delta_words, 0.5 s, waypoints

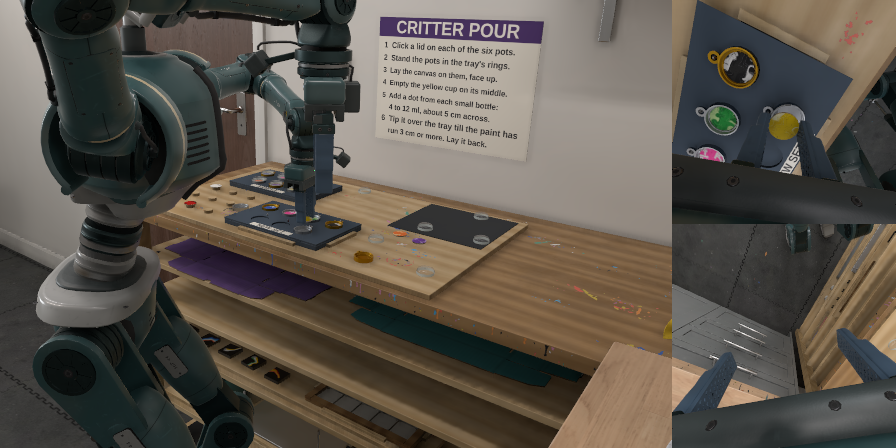R -14 199 760, 0 100 0, -5 0 100, 110. L -59 435 1272, 0 100 0, -43 0 -90, 31. Base. Camera 500, 1 34 94, 100 -2 0

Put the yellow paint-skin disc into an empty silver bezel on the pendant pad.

R right 0 L left 4 down 4 near 4 ccw 4 close 3 B500500500
